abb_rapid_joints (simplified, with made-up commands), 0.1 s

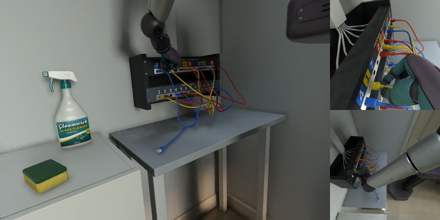R joints -53 59 -27 89 134 -49 6, 605 144 1046, 69 -10 -71, -14 -99 0, 0, tips 10 45 123, 16 57 127, 7 44 67, -10 40 60, -21 40 55. Torso joints 848. Base. Camera -40 586 1031, 82 -54 -20, -56 -83 -8
MoveAbsJ [-52.6,58.6,-26.6,89.0,133.9,-48.6,6.0], v10, fine, tool0;
g_MoveTo 0.0;
Set_thumb [9.8,45.2,122.7];
Set_index [16.1,57.4,126.7];
Set_middle [6.6,44.1,67.2];
Set_ring [-9.9,39.8,59.8];
Set_little [-21.4,39.7,54.6];
Set_torso [848.1];
Set_base [0.0,0.0,0.0];

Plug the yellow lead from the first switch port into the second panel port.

MoveAbsJ [-54.5,58.0,-28.1,91.6,133.1,-46.6,7.9], v150, fine, tool0;
g_MoveTo 8.2;
Set_thumb [15.8,28.2,124.7];
Set_index [15.0,64.4,125.7];
Set_middle [6.6,42.1,72.2];
Set_ring [-10.0,40.9,63.7];
Set_little [-21.3,38.8,56.5];
Set_torso [849.1];
Set_base [1.0,0.1,0.0];
